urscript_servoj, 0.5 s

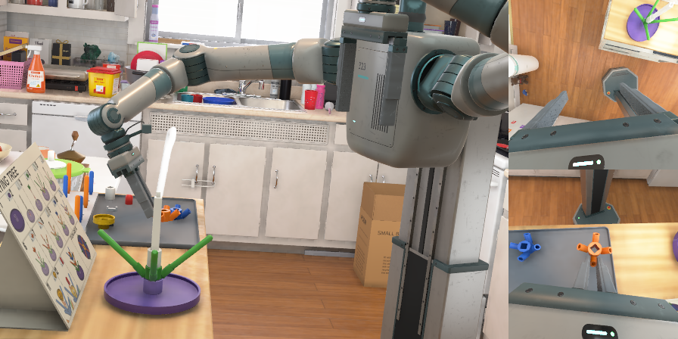R joints 80 51 -104 83 113 -83 -123, 529 -343 960, -43 26 -86, 52 85 0, 15. L joints 123 70 -87 124 119 -111 60, 403 379 1343, 0 0 -100, 0 -100 0, 128. Torso joints 858. Camera 1136 1488 1519, -43 -88 -22, -90 42 9
servoj([1.4001, 0.8907, -1.8179, 1.4433, 1.9794, -1.4408, -2.1415]) # right
rq_move(225) # right
servoj([2.1434, 1.2259, -1.5248, 2.1670, 2.0819, -1.9295, 1.0413]) # left
rq_move(0) # left
set_torso([0.858])

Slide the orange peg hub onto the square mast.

servoj([1.5059, 0.7782, -1.7689, 1.5043, 2.0778, -1.3903, -1.7550]) # right
rq_move(255) # right
servoj([2.1443, 1.2265, -1.5241, 2.1672, 2.0828, -1.9301, 1.0415]) # left
